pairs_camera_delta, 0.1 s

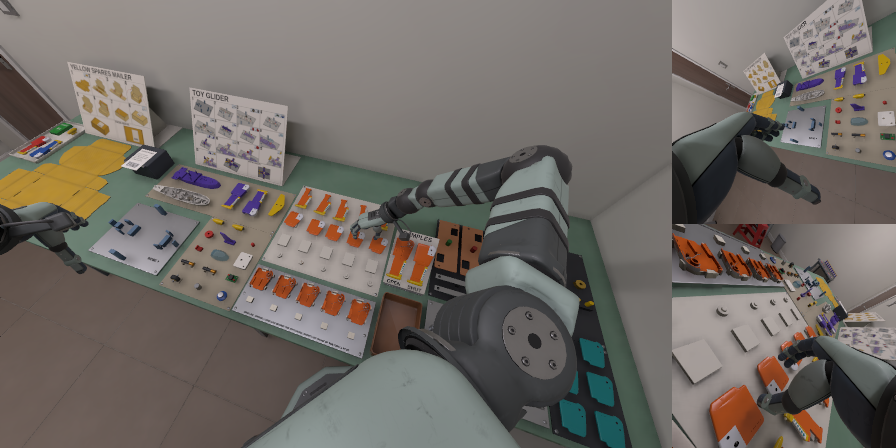R 97 40 818, -2 59 81, -99 -12 6, 51, tips 13 8 104, 20 72 105, 5 72 105, -8 34 56. L -425 33 414, 0 58 81, 52 69 -50, 81, tips 13 10 103, 18 -89 104, 3 -89 105, -11 -90 102. Base. Head -31 54. Camera 746, 0 -58 -81

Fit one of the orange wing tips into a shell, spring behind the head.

R: position x=+2 y=-40 z=+30 rotation rx=+0.4 ry=+0.2 rz=+1.1 grip=+1 thumb thumb_x=+0 thumb_y=+0 thumb_z=+0 index index_x=+0 index_y=+0 index_z=+0 middle middle_x=+0 middle_y=+0 middle_z=+0 ring ring_x=+0 ring_y=+0 ring_z=+0 | L: position x=+0 y=+0 z=+0 rotation rx=+0.1 ry=+0.0 rz=+0.0
